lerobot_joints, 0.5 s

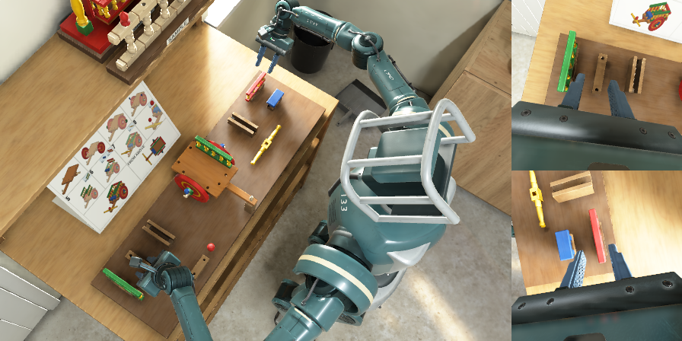R joints 77 42 -92 36 -56 81 -102, 573 -370 136, 0 51 -86, 100 0 0, 38. L joints 52 81 -71 114 -127 48 45, 477 388 158, 57 -1 -82, -1 -100 0, 38. Torso joints 466. Base. Camera 140 535 1547, 16 -37 -92, -84 -54 7
{"right_j1.pos": 77.1, "right_j2.pos": 42.3, "right_j3.pos": -92.0, "right_j4.pos": 36.2, "right_j5.pos": -56.4, "right_j6.pos": 81.3, "right_j7.pos": -102.4, "right_grip.pos": 34, "left_j1.pos": 52.5, "left_j2.pos": 81.4, "left_j3.pos": -71.1, "left_j4.pos": 114.2, "left_j5.pos": -127.4, "left_j6.pos": 47.9, "left_j7.pos": 45.3, "left_grip.pos": 35, "t1.pos": 466.1, "forward.pos": 0.0, "left.pos": 0.0, "turn_left.pos": 0.0}

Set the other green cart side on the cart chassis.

{"right_j1.pos": 77.1, "right_j2.pos": 42.3, "right_j3.pos": -92.0, "right_j4.pos": 36.2, "right_j5.pos": -56.5, "right_j6.pos": 81.3, "right_j7.pos": -102.4, "right_grip.pos": 34, "left_j1.pos": 50.2, "left_j2.pos": 86.1, "left_j3.pos": -71.5, "left_j4.pos": 106.4, "left_j5.pos": -117.8, "left_j6.pos": 38.7, "left_j7.pos": 32.5, "left_grip.pos": 35, "t1.pos": 466.0, "forward.pos": -0.1, "left.pos": 0.0, "turn_left.pos": 0.0}
